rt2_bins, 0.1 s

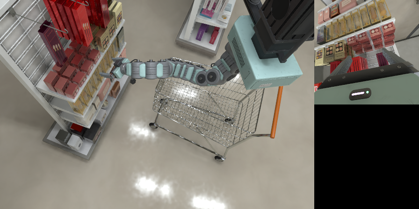R 263 664 1302, 53 62 -57, -76 64 0, 110. Base. Camera -510 596 2433, 40 -14 -91, -16 -98 8

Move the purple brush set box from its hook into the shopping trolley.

0 128 128 128 128 128 128 0 144 137 132
